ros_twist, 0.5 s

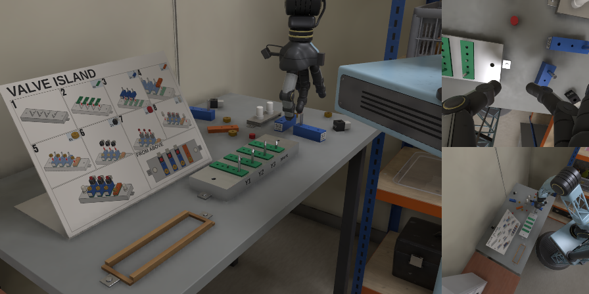R 518 80 108, 1 1 -100, 57 -82 0, 44, tips 0 -38 176, 30 124 157, 0 29 178, -30 124 157. Base. Camera -406 702 460, 84 -37 -39, -40 -91 -1

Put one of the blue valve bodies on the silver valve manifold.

twist: {linear: {x: 0.028, y: -0.063, z: -0.006}, angular: {x: 0.00, y: -0.01, z: 0.05}}
gripper: {position: 0.044}
thumb: {thumb_x: 0.000, thumb_y: 0.002, thumb_z: -0.001}
index: {index_x: 0.000, index_y: 0.000, index_z: 0.000}
middle: {middle_x: 0.000, middle_y: 0.000, middle_z: 0.000}
ring: {ring_x: 0.000, ring_y: 0.000, ring_z: 0.000}
cmd_vel: {linear: {x: 0.000, y: 0.000}, angular: {z: 0.000}}
